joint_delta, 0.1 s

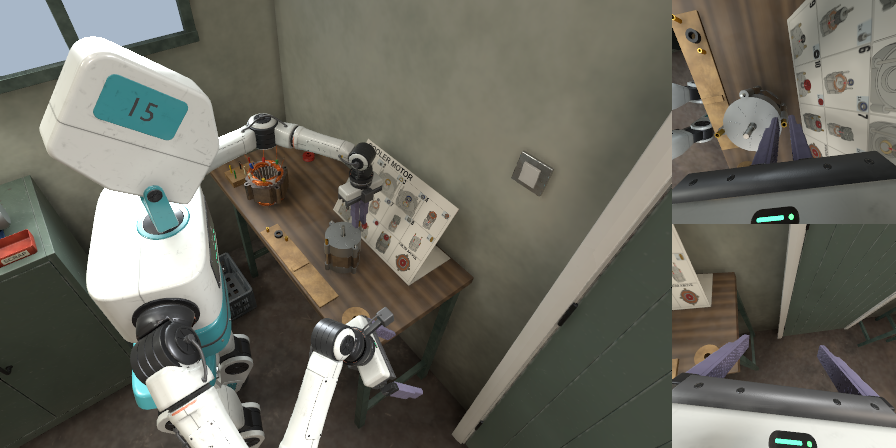R joints 33 57 -19 131 -129 95 41, 490 -297 1021, 61 3 -79, 4 -100 0, 128. L joints 87 33 -89 74 -92 88 148, 563 211 931, 1 0 -100, 95 30 0, 18. Torso joints 385. Camera 243 -632 1891, 19 65 -73, 96 -28 0

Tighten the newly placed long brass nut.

L500500500500500500499482
